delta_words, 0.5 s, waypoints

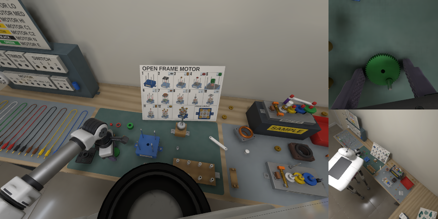R -244 649 245, 0 100 0, 23 0 -97, 61. Base. Head -9 52. Camera 664, 0 79 61, 100 0 0

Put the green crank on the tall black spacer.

R right 0 close 24 E500500
